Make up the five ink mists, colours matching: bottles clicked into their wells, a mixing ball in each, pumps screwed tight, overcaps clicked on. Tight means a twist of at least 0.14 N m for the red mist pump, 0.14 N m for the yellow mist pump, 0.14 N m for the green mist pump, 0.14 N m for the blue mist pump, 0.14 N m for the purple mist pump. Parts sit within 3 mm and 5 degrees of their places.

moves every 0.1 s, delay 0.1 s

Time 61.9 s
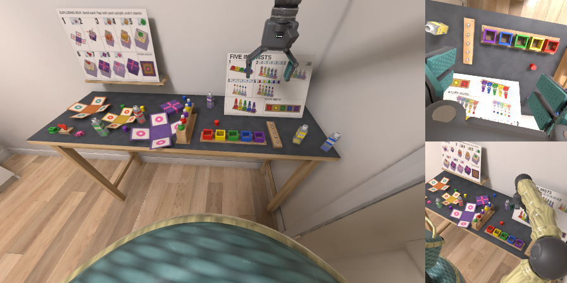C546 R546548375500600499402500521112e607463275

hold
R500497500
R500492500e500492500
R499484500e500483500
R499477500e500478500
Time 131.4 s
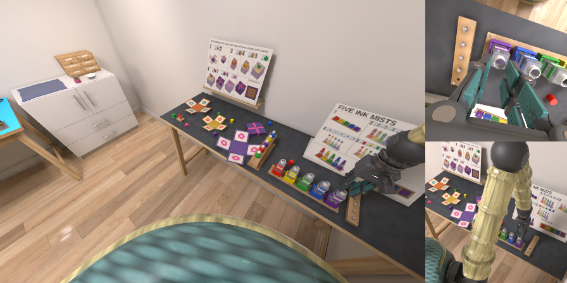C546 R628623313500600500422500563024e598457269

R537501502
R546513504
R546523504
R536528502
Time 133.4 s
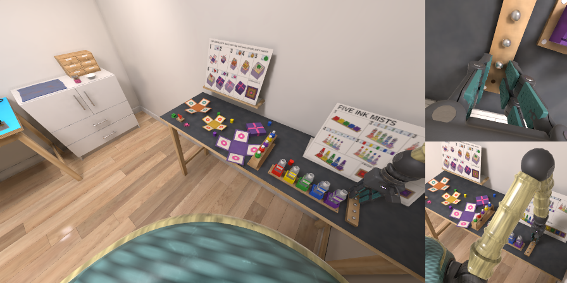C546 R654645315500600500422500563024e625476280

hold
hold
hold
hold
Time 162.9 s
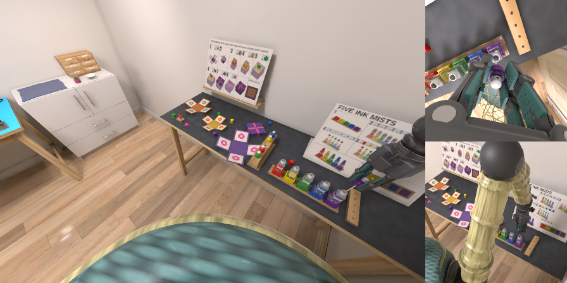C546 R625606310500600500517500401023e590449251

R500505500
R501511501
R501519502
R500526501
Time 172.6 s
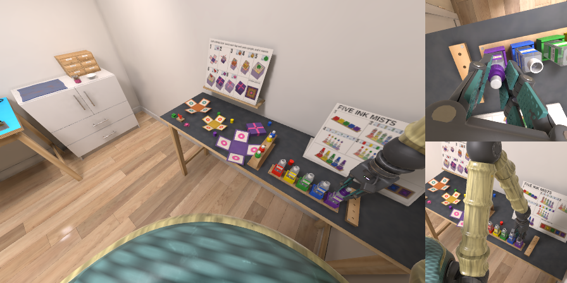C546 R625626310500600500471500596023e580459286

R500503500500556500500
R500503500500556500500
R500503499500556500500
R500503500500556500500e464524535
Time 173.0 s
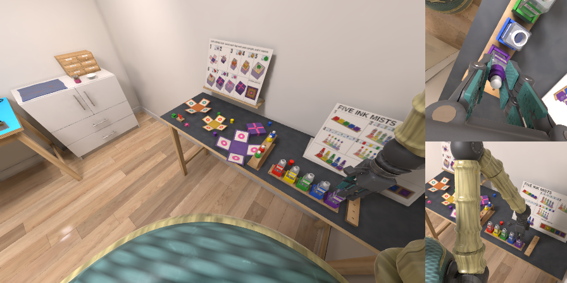C546 R625626310500600500551500586023e565465299

R500503500500552500500
R500503500500541500500
R500503500500527500511e491509510
R500503500500514500500
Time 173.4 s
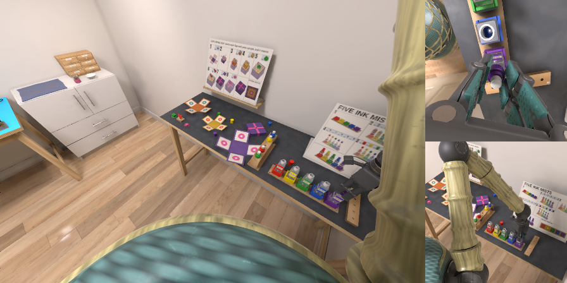C546 R626626310500600500594500535024e552473311

hold
hold
hold
hold
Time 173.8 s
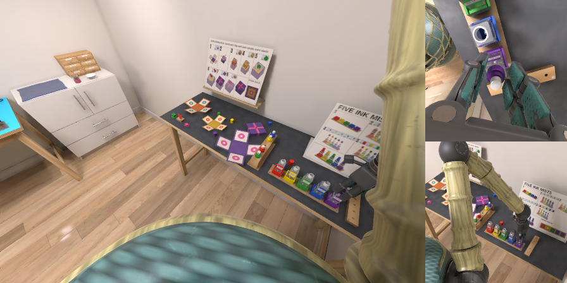C546 R625626310500600500596500528034e551474312

hold
hold
R500499499500477499500
R500499499500454499500
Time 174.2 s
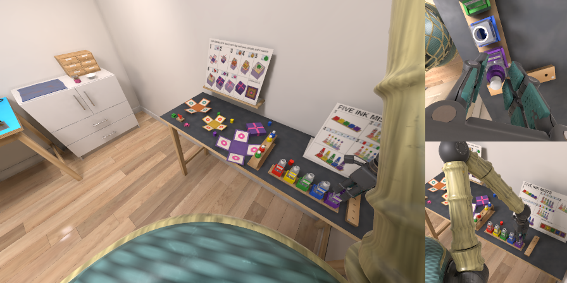C546 R625627310500600500595500531034e551474312

R500499499500445500500
R500499500500444500500
R499498501500444500500
R499498500500445500500
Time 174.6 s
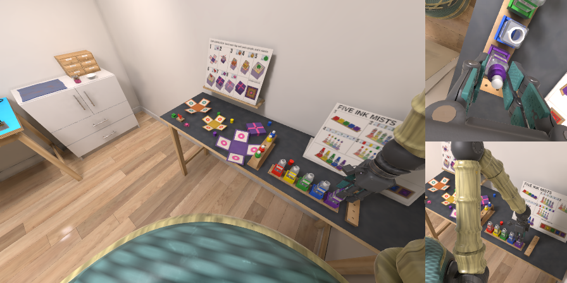C546 R625626310500600500542500591034e565465299

R500499500500445500500
R500499500500444500500
R500499500500444500500
R499500500500445499500
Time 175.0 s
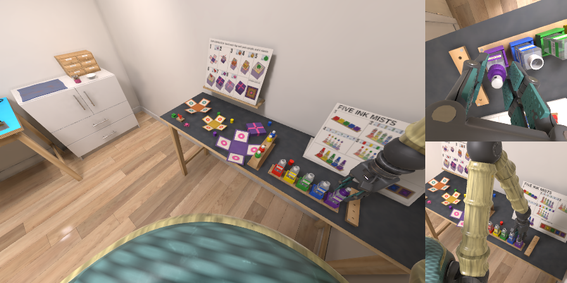C546 R625626310500600500461500592034e580459286

R499500500500445499500
R500500501500445500500
R500500500499445500500
R500500500500445499500e521500483
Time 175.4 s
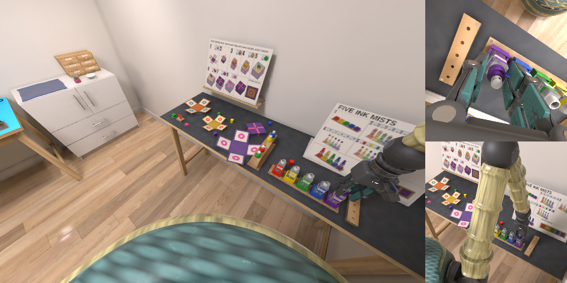C546 R626626310499600500406499533034e592457276

R499499500500445499500
R499499500500445500500
R500500500500445500500
R500500499500445499500
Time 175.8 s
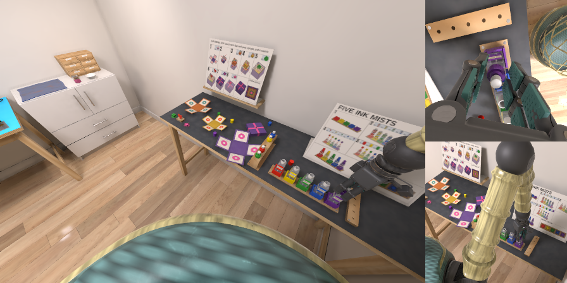C546 R625626310500600500412500453034e602458267

R500500500500445499500
R499499500500447500500
R500500500500457500500
R500500500500469500500
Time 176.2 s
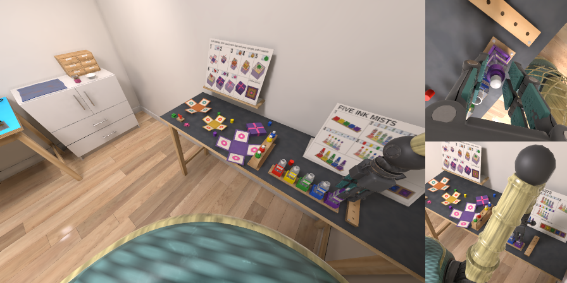C546 R626626310500600500472500404034e615461256

R499500501500484499500
R499499500500495499500
hold
R500500500500501500466
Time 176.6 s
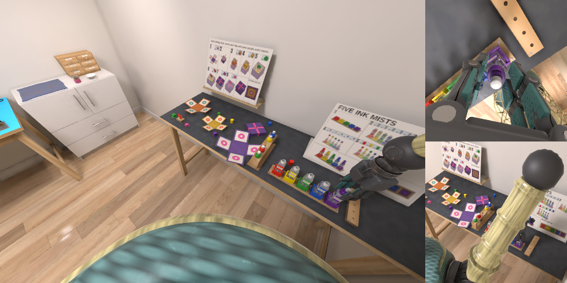C546 R626626310501600500493500400034e620462252

R500500500
hold
hold
R499500500500504500500
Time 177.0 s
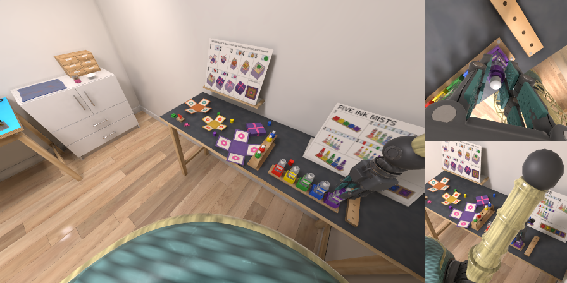C546 R625626310500600500492500400023e619462253

R499500500500523501500
R499501500500543501500
R499502500500553500500
R499503500500556500500
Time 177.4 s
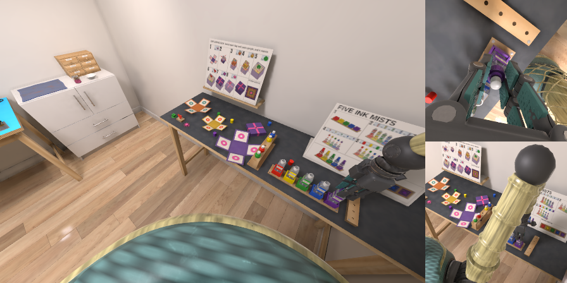C546 R625626310500600500451500413023e614460257

R500503500500556500500
R500503500500556500500
R500503500500556500500
R500503500500556500500
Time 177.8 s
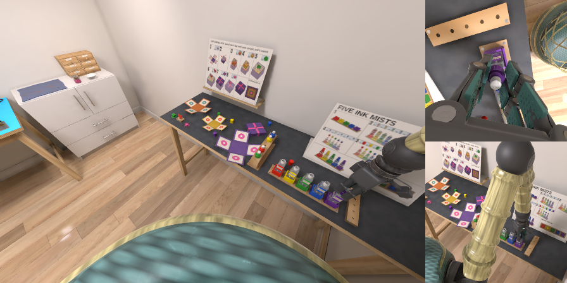C546 R625626310500600500403500477023e602458268

R500503501500556501500
R500503501500556501500
R500503500500556500500e473504527
R500503500500556500500
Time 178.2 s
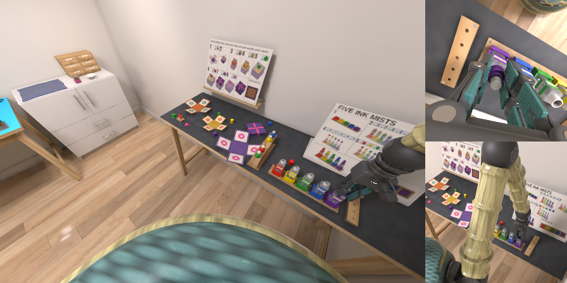C546 R625626310500600500417500556023e591458277

R500503500500556500500
R501503500500556501500
R501503500500556501500
R500503500500556500500
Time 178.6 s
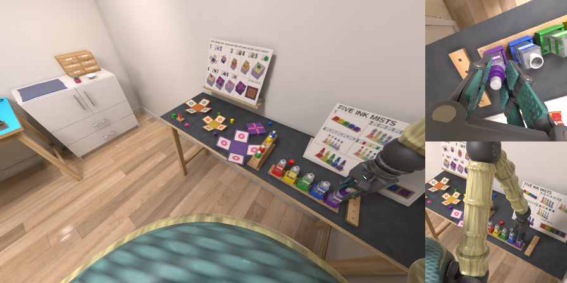C546 R625626310499600501486499599023e580460287

R500503500499556500500
R500503500499556500500e462519536
R500503500500556500500
R500503499500554500500e463524535
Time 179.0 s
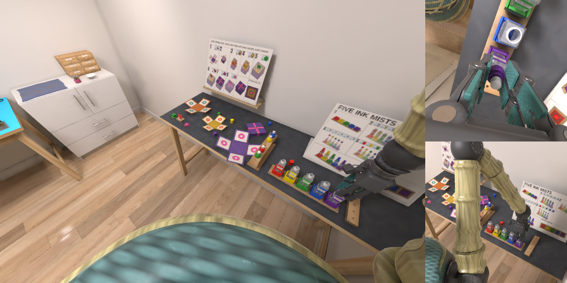C546 R625626310500600500563500577023e565465300

R500503499500544500500
R500502499499533500500
R500502499500521500500
R500502499500512500500
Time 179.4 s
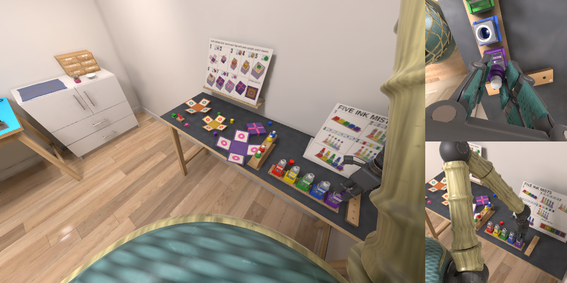C546 R625627310500600500595500530023e552473311

hold
hold
R500502500500503500513
hold
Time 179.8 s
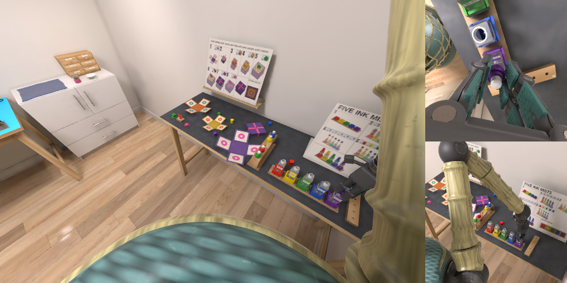C546 R625627310500600500597500525022e551474312

hold
hold
hold
hold
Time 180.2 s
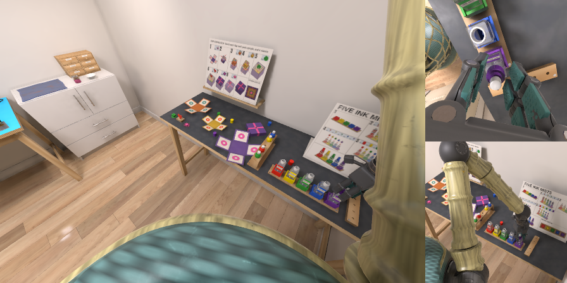C546 R625627310500600500597500523036e551475313

hold
R500493499e500493492
R500484499e498486483
R499475499e488485482
R498471502500498500500e484484479
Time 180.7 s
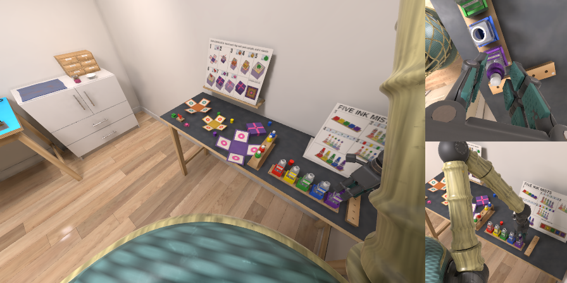C546 R625624310500600500597500523036e550472309

R493476514499488500500e490483476
R487486526499477500500
R481494539500466500500
R476498548500459500500
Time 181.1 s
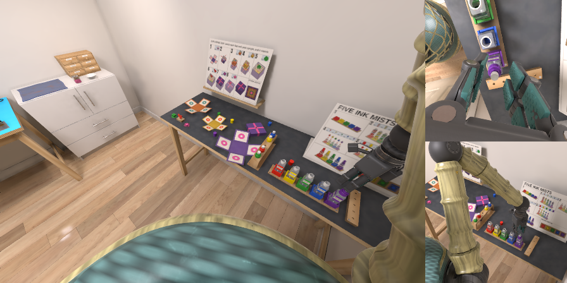C546 R623614316500600500592500539036e545466301

R474499552500459500500
R473500551501462500506
R473502551501464501500
R474503552501466501510
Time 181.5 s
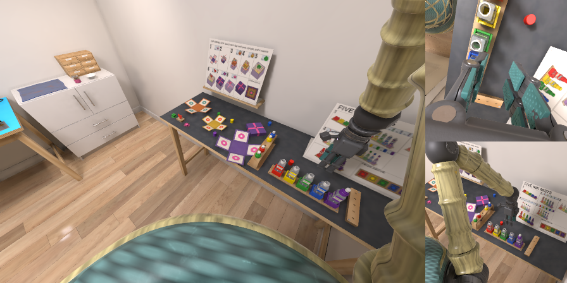C546 R612614336501600500555500584036e543465299

R474504552500467500500
R473504552500467500500
R473504551501466501500
R474505551501465501500
